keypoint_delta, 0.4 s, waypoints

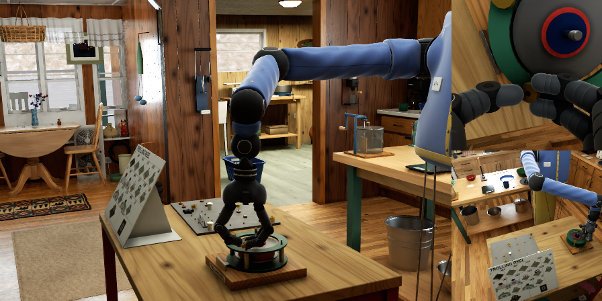R 34 460 1244, -4 100 -1, 100 4 2, 7, tips 0 -15 158, 15 14 160, -15 14 159. Base. Camera 1396, 0 17 99, 100 3 0

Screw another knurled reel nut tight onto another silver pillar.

R500504502515501523489500493t500505497i500497499m500497500 B500500500
